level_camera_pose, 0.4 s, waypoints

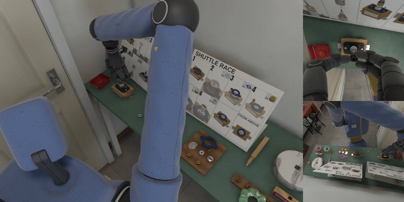R -223 827 876, 0 100 1, 71 1 -70, 13, tips 0 -20 159, 15 15 160, -15 16 160. Base. Camera 930, -5 76 65, 100 6 0
R444707469500600501571501430013t500500500i500500500m500500500 B500500500

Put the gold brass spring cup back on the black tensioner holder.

R445712470500600500571500430000t500503499i500498499m500497499
